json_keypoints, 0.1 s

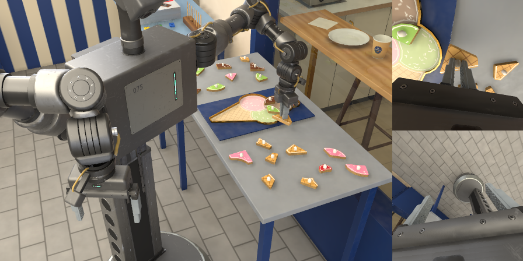R 410 -380 1285, 0 0 -100, -77 -64 0, 110. L 213 603 928, 0 0 -100, 89 -45 0, 13. Base. Camera 957 -664 1945, -56 56 -61, 72 69 -3
{"right": {"points": [409.5, -379.3, 1405.1, 459.7, -338.2, 1285.0, 359.5, -421.0, 1285.2]}, "left": {"points": [212.7, 602.5, 1047.5, 227.5, 595.7, 927.5, 198.3, 610.2, 927.5]}, "base": [0.0, 0.0, 0.000]}

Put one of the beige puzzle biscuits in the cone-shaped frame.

{"right": {"points": [409.7, -379.5, 1405.0, 459.9, -338.4, 1285.0, 359.6, -421.1, 1285.1]}, "left": {"points": [161.9, 589.9, 1047.4, 173.3, 578.9, 927.4, 151.1, 601.5, 927.4]}}
